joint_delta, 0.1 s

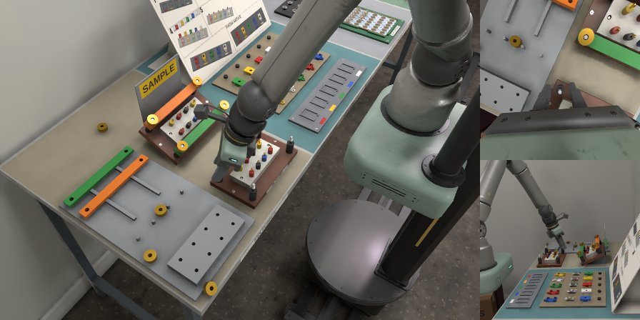R joints -64 30 -11 121 -18 11 43, 355 393 56, 30 18 -94, 49 -87 0, 36. Torso joints 498. Base. Camera 18 841 755, 34 -54 -77, -84 -55 2

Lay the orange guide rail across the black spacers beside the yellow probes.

R537481536477501547460500 B500500500
